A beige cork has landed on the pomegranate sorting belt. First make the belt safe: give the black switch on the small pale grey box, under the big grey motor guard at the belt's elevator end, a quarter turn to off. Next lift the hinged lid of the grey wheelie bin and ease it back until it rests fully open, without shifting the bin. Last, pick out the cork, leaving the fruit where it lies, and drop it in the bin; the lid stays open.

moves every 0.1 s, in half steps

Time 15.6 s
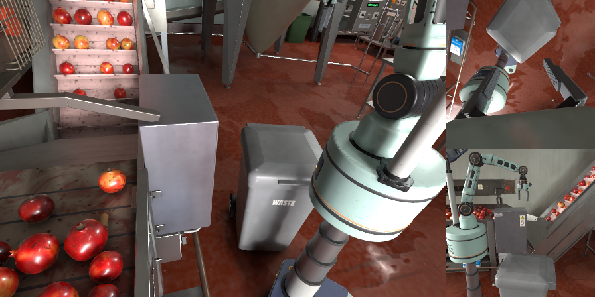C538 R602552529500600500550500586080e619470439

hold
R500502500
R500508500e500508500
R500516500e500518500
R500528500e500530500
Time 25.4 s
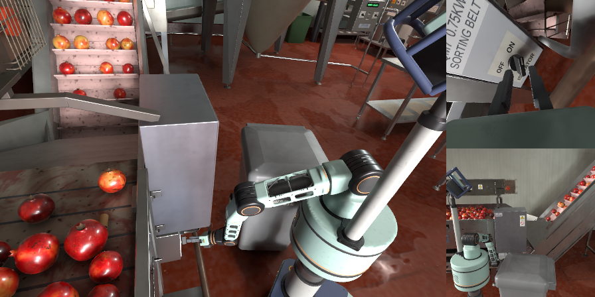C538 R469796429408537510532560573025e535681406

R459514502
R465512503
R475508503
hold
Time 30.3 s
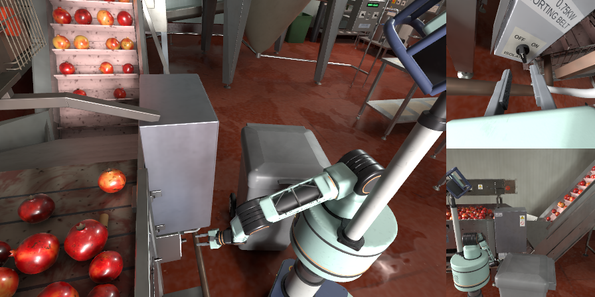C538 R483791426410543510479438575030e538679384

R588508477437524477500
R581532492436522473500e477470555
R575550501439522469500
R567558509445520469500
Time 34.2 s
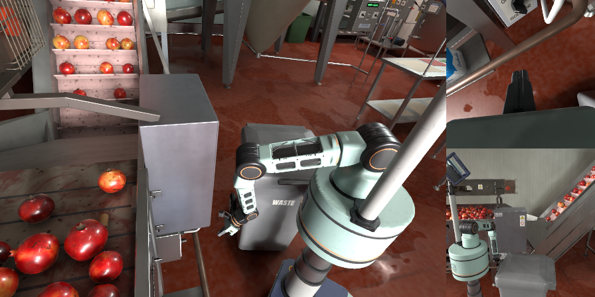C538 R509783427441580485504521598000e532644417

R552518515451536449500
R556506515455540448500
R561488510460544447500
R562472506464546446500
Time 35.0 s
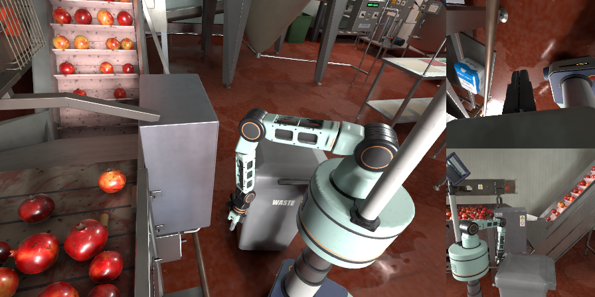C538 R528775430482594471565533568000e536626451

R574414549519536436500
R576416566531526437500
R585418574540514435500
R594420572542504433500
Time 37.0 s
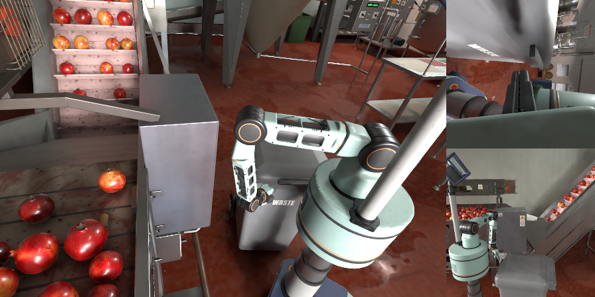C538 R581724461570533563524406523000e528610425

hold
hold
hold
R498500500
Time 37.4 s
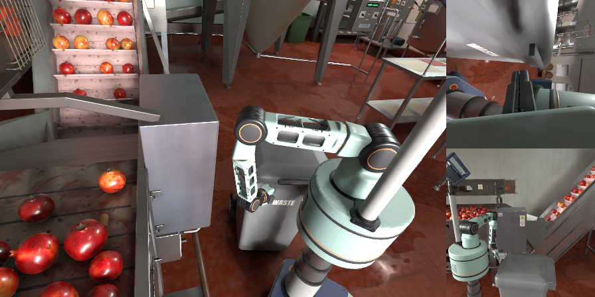C538 R582724461570533563524406523000e528610424

R494500501
hold
hold
hold
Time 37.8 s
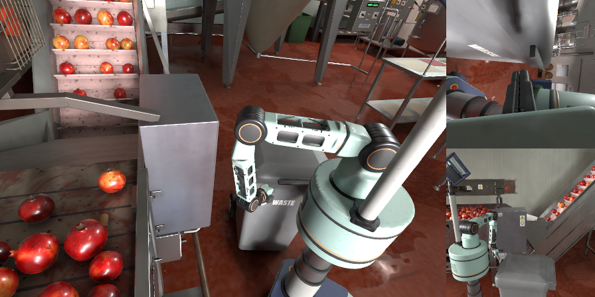C538 R581724461570533563524406523000e528610424

hold
R523510517
R544520533
R560526547e505536527
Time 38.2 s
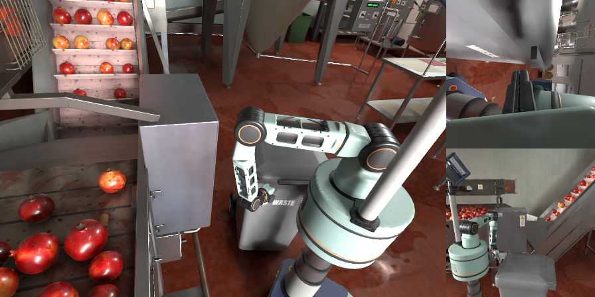C538 R584726464570533563524406523000e528612425

R560524549
R553522543
R545518540
R534500531
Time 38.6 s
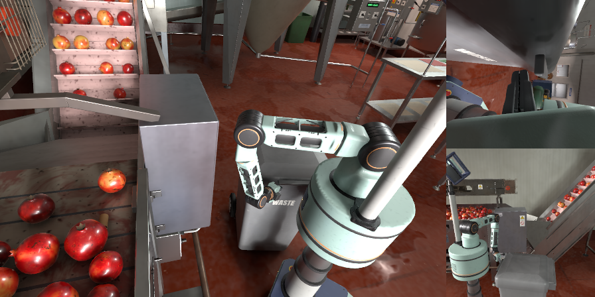C538 R593729470570533563524406523000e529617429

R524478525500502502500
R513446515
R508418510501504504500e504416513
R506392511501506506500
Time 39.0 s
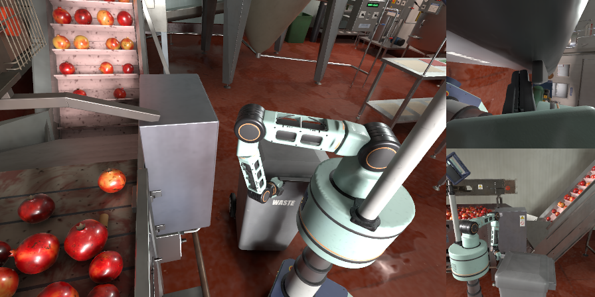C538 R595722472570534563525406523000e529612430

R504374513502506509500
R503358517502508511500
R502352523504506513500
R501348527505508515500e551326508
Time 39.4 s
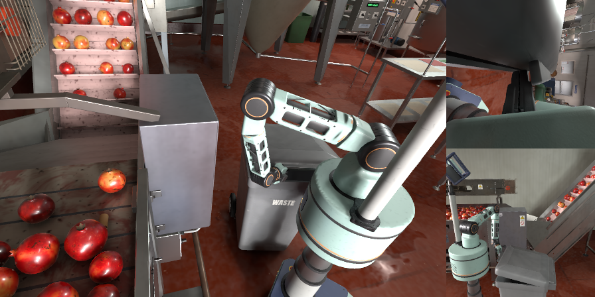C538 R595701475570537561531407521000e532590431

R502348531505506517500e566324505
R501348537506506520500e582324506
R500352541508506520500e594328500
R501354547512506523500e606338499
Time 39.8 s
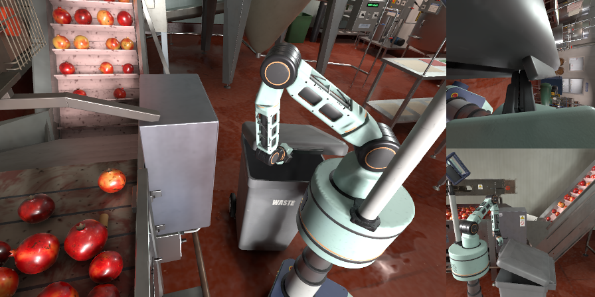C538 R594677481568542560542411516000e543562432

R500358553513508525500
R498360561517508526500
R498362569519508526500
R497366575522510525500
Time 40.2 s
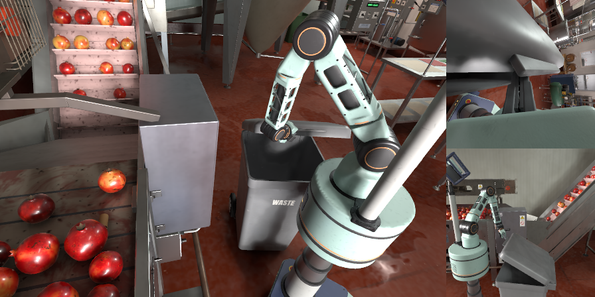C538 R594656490564547561554416507000e562539431

R498368581522512523500
R499372587524514523500
R498374593524514521500
R496380601524512521500
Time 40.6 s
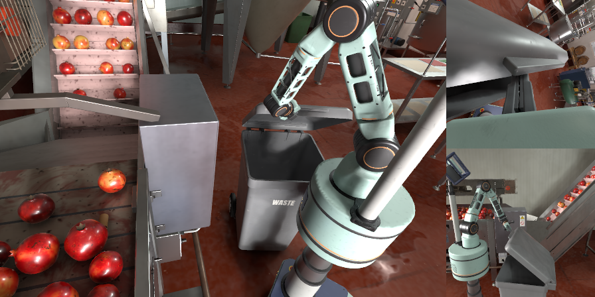C538 R593636504563547562564424492000e579526429

R497384606525512519500
R496388609523510519500
R496392613523508517500
R494398619522504515500
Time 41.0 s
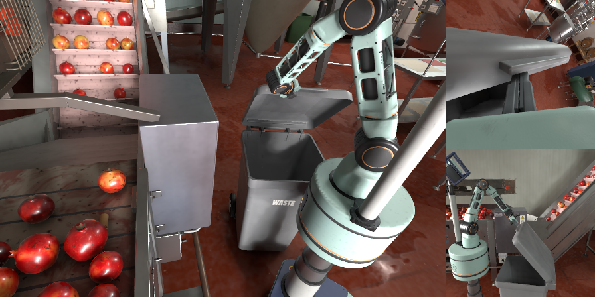C538 R593619521562546564571433480000e589521430

R494402623520500514500
R495408627516494511500
R494414633515488509500
R493420637511482506500
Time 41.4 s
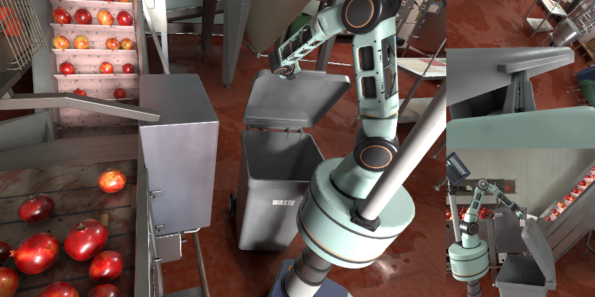C538 R592605541557544569576439476000e592520433

R491426639509478504500
R490434643506474501500
R490442643504472499500
R490452643504472499500
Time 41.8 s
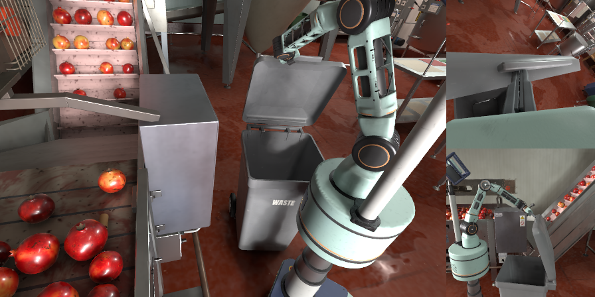C538 R591594564547542578579441484000e592522439

R490462643504474499500
R491470639504478501500
R491478637504482503500
R492484633503484507500
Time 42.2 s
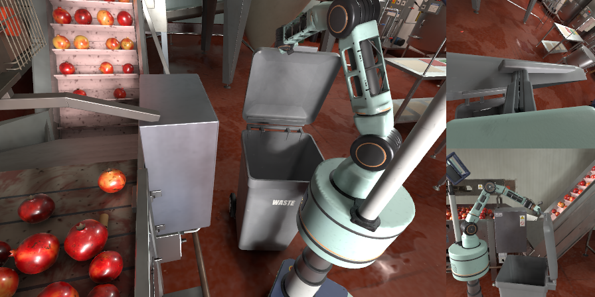C538 R589589586538540583580441492000e590527450

R491490629504488511500
R491494625505490515500
R491500618506494520500
R494504613508496522500
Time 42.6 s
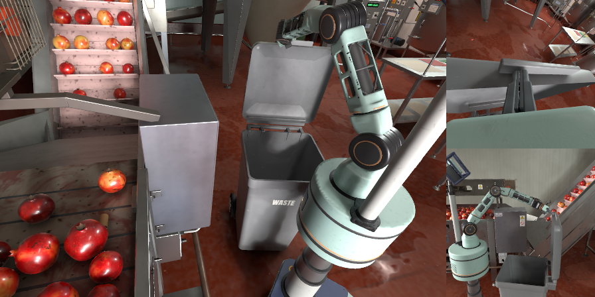C538 R588587605530541586585448495000e591535463

R496508609507498526500
R495512605507498528500
R490514600504498529500
R490516592504496529500
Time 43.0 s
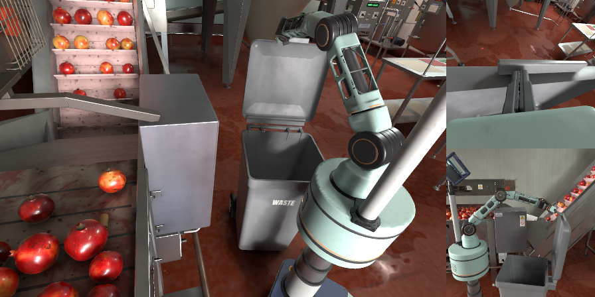C538 R588587622523541588592461494000e594544477

R489518586504496529500
R491520578504496529500
R492522570504496529500
R493522564505496527500
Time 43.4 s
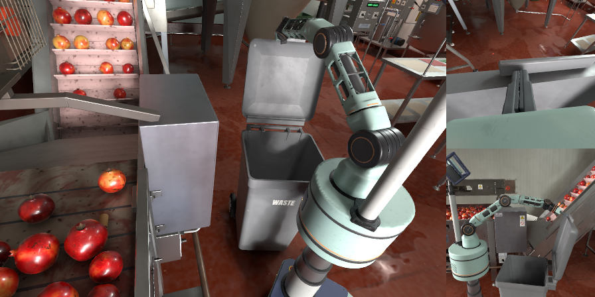C538 R586589634515542590597476495000e599555488

R493520556503494525500
R494520550504494523500
R493518544502496521500
R494518540502496519500
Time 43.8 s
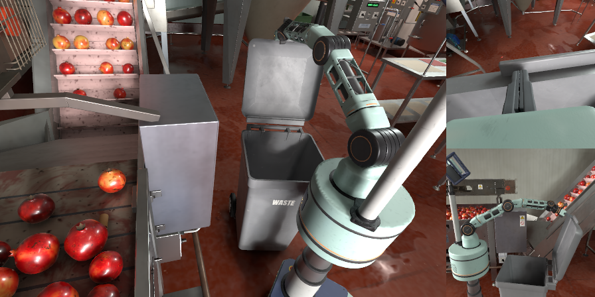C538 R586591643508540591599488497000e604564495

R493518535500496518500
R494518531501496516500
R495514525501496515500
R496502518500498510500
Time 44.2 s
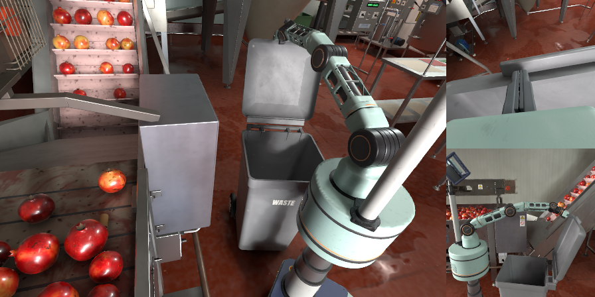C538 R585593648502539592600496499000e607573501

R496488507
R498484502
hold
hold
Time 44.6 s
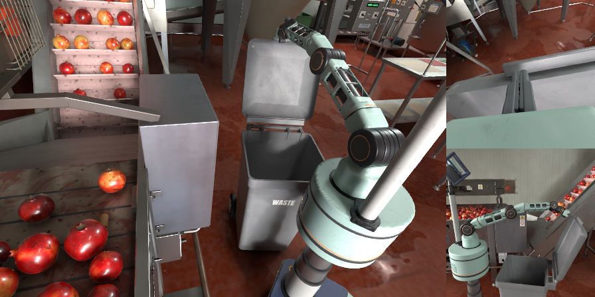C538 R585591649502540592600498499000e607577502

hold
hold
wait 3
R503498496
hold
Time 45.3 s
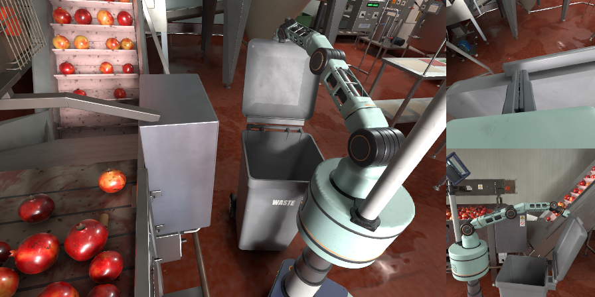C538 R585591649501540592600498499000e607577502

hold
hold
hold
R496484477
R495468452500500500537
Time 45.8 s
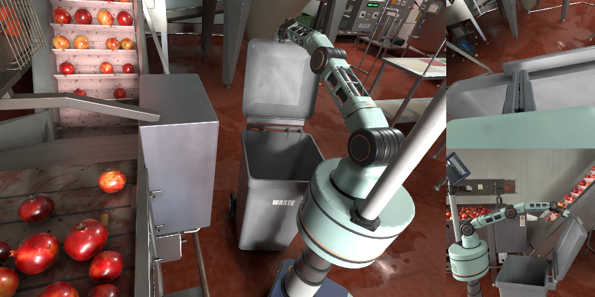C538 R585591648502540592600498499000e607575502

R472452427497500493500
R438448410493500486500
R400452411488500477500e444438444
R368462414486500471500
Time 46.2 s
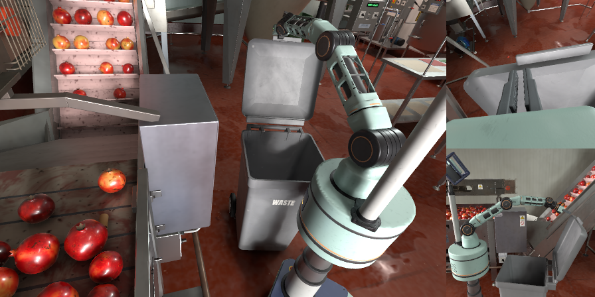C538 R577584636503542591600492500021e603558491

R356462412484500466500
R358458406485502464500
R359460400487500465500
R360460392486500467500
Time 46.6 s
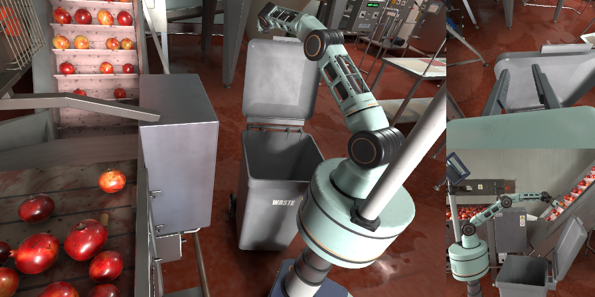C538 R555578622512548587597474501037e589558486

R366458383486498469500
R372454376486496469500
R375458373486494469500
R379460370488492469500
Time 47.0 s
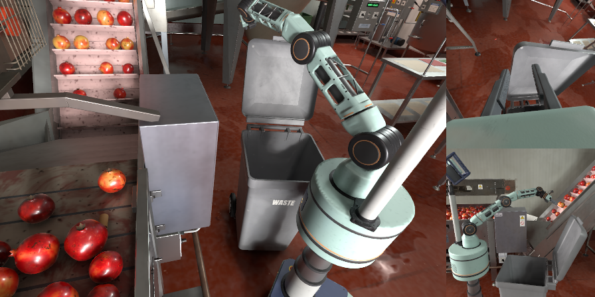C538 R534571604519552583591458506037e576559479

R384460365488490469500
R389462360486488469500
R392464356486484469500
R395466354484482470500
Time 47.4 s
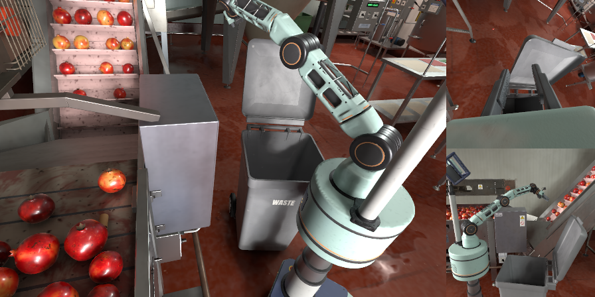C538 R516565583523554581581444515037e565561470

R397468351484476470500
R400470349482474468500
R400474347482468468500
R403476344482466468500e445518438
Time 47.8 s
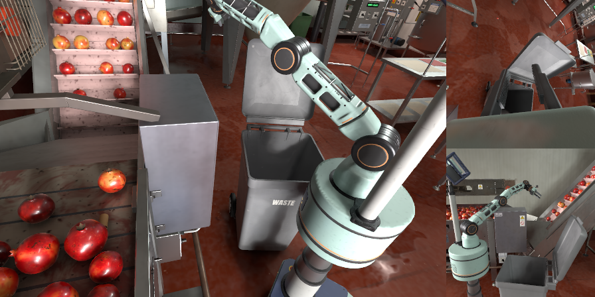C538 R499560559521558579568433531037e556563461

R403480342482462468500e453506431
R410482339482458470500e459496429
R412482338482456470500e464498425
R412486338484454470500e473484421
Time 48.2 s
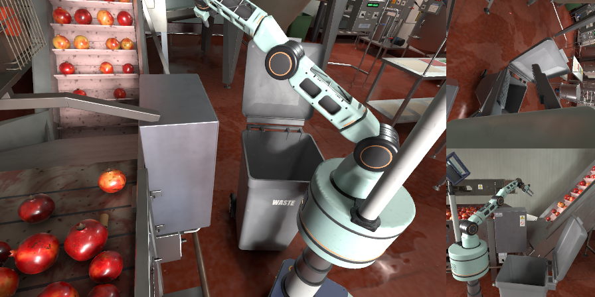C538 R484557535515562577547427550037e550563450

R413490334483452472500e473488421
R415492332485450473500e477486420
R420492329487450475500e482486419
R424492330488450477500e477492420
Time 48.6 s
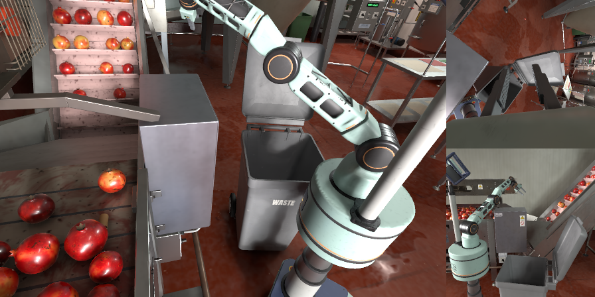C538 R470556508504567574520427565037e545561437

R430492329488452479500e491484421
R438494331490452480500e495478424
R442496329489452482500e497480424
R445498326491450482500e497486422
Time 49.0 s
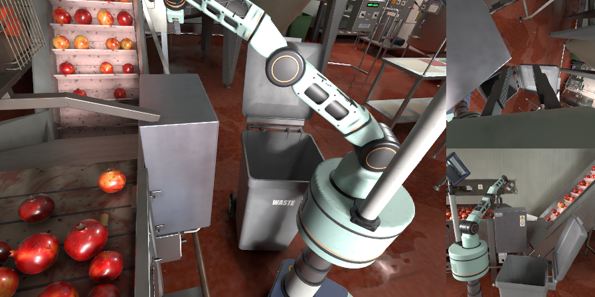C538 R459555482493571570493430571037e544558425

R448500320491450482500e497490422
R451504319493450482500e499492422
R456508322493450484500e497500426
R460512331495452485500
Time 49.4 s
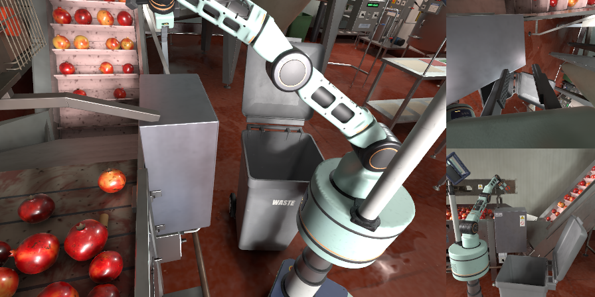C538 R451555453482575563467435568037e543557412

R466516336495452487500
R468520334495452485500
R470526327495448485500
R469538320495444483500e503504435
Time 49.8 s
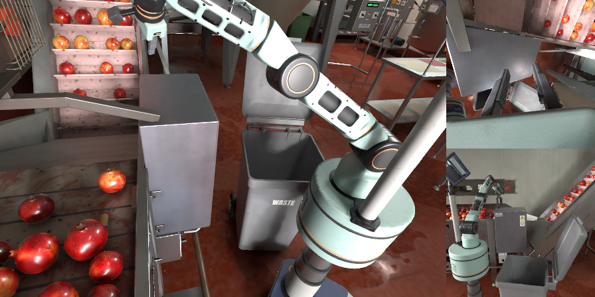C538 R446558427472579555445440558037e543558402

R467552320495442483500e509496443
R470566325493440482500e513490454
R470580333493438482500
R464602344493436482500
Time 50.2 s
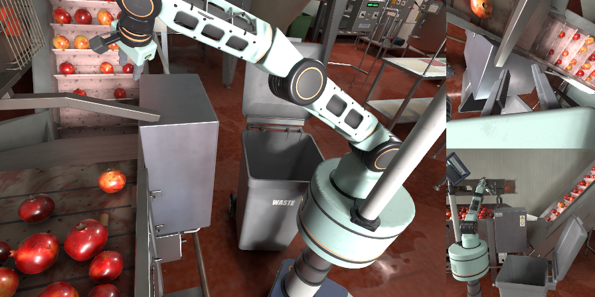C538 R440568399464583543424448539037e545557393

R461620358493438482500
R462636374491438482500
R461646390489442484500
R462658407487444485500
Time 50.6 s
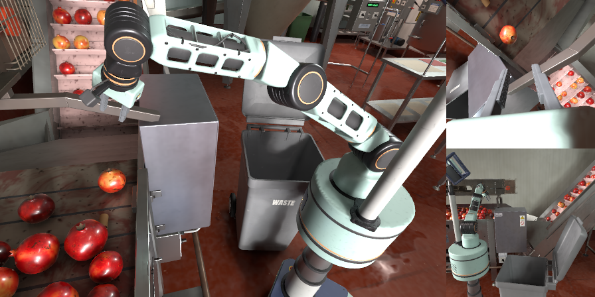C538 R434587378461588527411457512037e543560390

R463666421484446487500
R469670433484450489500
R473670442482452490500
R479660451481458492500
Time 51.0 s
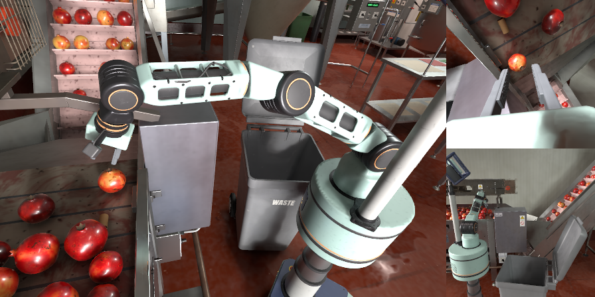C538 R429614366463592509408463489037e539566393

R484642460481464494500
R489614471484472497500
R494586478488480498500
R496550487492488498500
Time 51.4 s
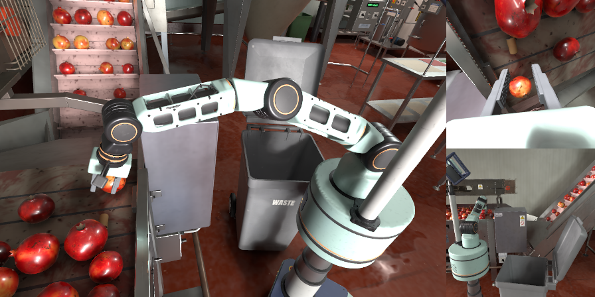C538 R426634360465593494410464476037e535573398

R501524494
hold
R502500500
hold
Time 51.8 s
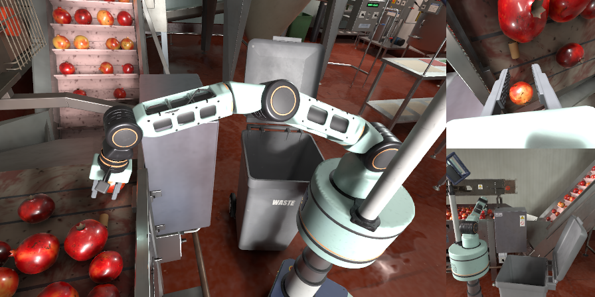C538 R426637359466593491410464475037e535574399

hold
hold
hold
R502498500
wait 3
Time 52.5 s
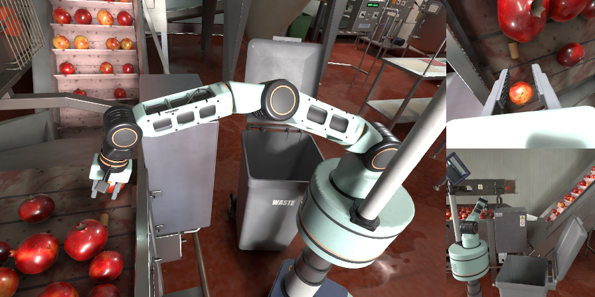C538 R426637359466593491410465475037e535574399

R504498499
hold
hold
R496514501
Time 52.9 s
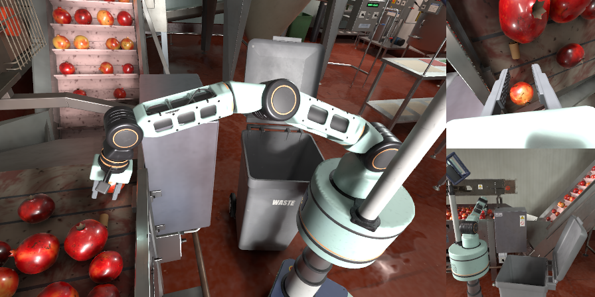C538 R427637359466593491410465475037e535574399

R490540498
R485566495498502500500
R484582491
R486580487
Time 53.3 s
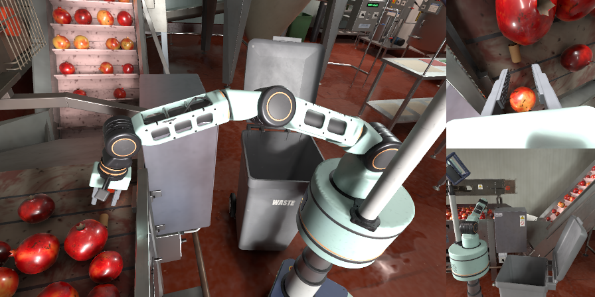C538 R424645359466593491410464476037e533579398

R490570490
R489558492
R489550496
R490548498
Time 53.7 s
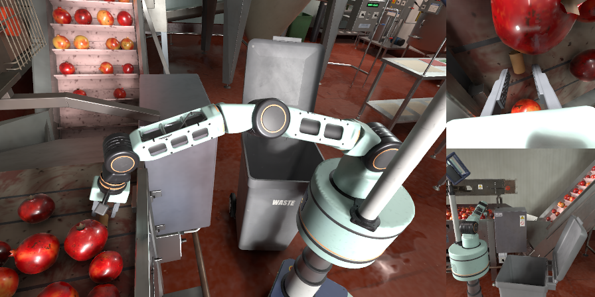C538 R423656357466594491410465476037e531587396

R490544498
R495538497
R496524497
hold
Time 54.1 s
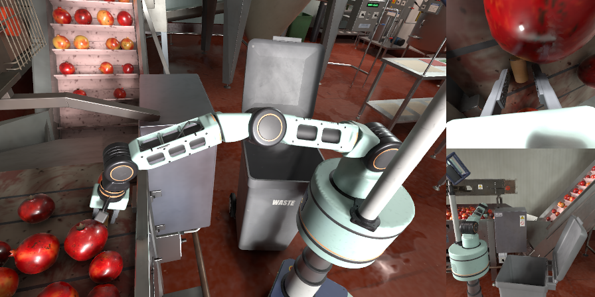C538 R421662357466593491410464476037e530592394

hold
hold
R498508498500500500480
hold
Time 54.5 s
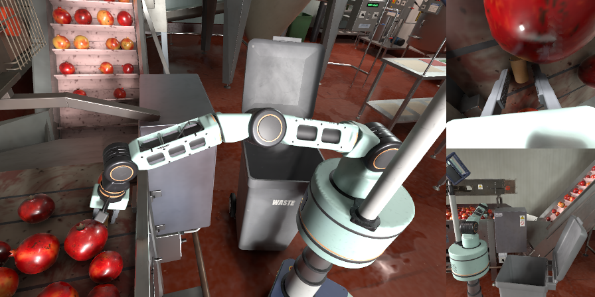C538 R421662357466594491410465476036e530592394

hold
R500506500
R500500498
hold
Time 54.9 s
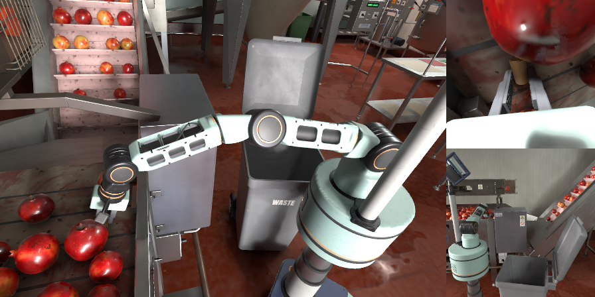C538 R421663357466593491410464476022e530593394

R502494498500500500492
R506472501
R511446504
R517416507
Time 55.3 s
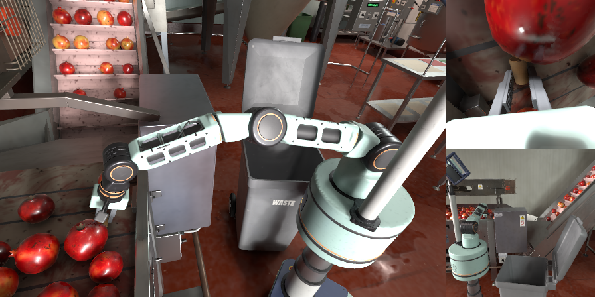C538 R422660357466593491410464476022e530590395

R521402506
R521400506e518432522
R519406506
R517422506
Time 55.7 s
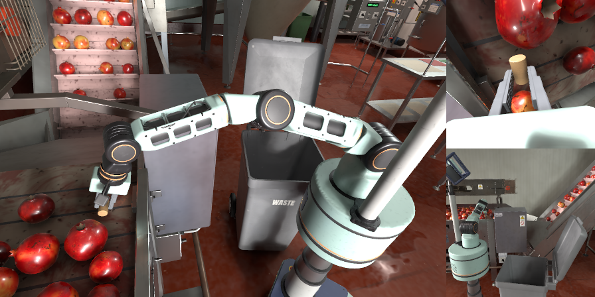C538 R425645358465593491410464476022e533579398

R514438503
R510462502
hold
hold
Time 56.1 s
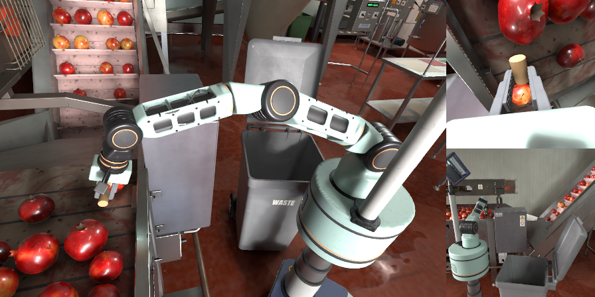C538 R426637358466593491410464476022e535575399

hold
hold
R505466503500504502500
R513430509499506506500
